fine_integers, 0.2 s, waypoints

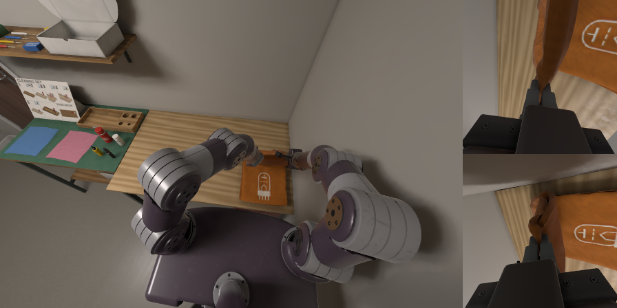R 514 -225 1048, 57 3 -82, -82 -3 -57, 7. L 502 -24 1047, 56 2 -83, -83 -3 -56, 8. Base. Camera 12 9 1821, 53 8 -85, 15 -99 0
51409,-22543,104847,-19093,18297,-5657,749,50179,-2419,104661,-19099,18429,-5681,817,0,0,0

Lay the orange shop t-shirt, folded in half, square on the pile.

50470,-22573,103841,-19074,18374,-5637,578,49224,-2419,103706,-19149,18484,-5623,478,0,-9,-1
